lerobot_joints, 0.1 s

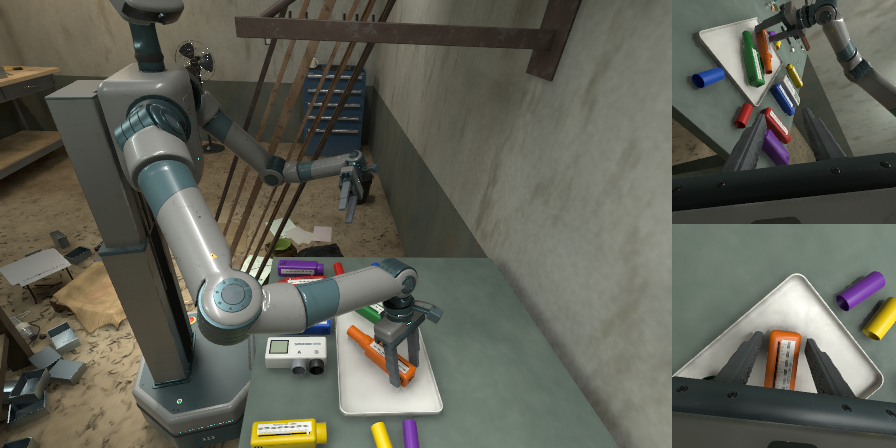R joints 34 61 -42 86 -128 80 78, 583 -604 33, 13 -23 -96, -86 -50 0, 66. L joints 38 3 -26 75 -89 94 -1, 566 -107 177, -38 -86 -33, -41 -16 90, 56. Torso joints 791. Camera 279 -1028 759, 22 81 -54, 97 -24 4
{"right_j1.pos": 34.0, "right_j2.pos": 61.3, "right_j3.pos": -42.3, "right_j4.pos": 86.5, "right_j5.pos": -128.4, "right_j6.pos": 80.5, "right_j7.pos": 77.6, "right_grip.pos": 52, "left_j1.pos": 38.4, "left_j2.pos": 3.4, "left_j3.pos": -26.3, "left_j4.pos": 75.0, "left_j5.pos": -89.5, "left_j6.pos": 94.2, "left_j7.pos": -0.6, "left_grip.pos": 43, "t1.pos": 791.0}

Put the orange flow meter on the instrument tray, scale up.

{"right_j1.pos": 35.2, "right_j2.pos": 64.2, "right_j3.pos": -41.0, "right_j4.pos": 92.4, "right_j5.pos": -126.1, "right_j6.pos": 85.1, "right_j7.pos": 79.7, "right_grip.pos": 52, "left_j1.pos": 38.3, "left_j2.pos": 3.4, "left_j3.pos": -26.3, "left_j4.pos": 75.0, "left_j5.pos": -89.5, "left_j6.pos": 94.2, "left_j7.pos": -0.6, "left_grip.pos": 43, "t1.pos": 791.0}
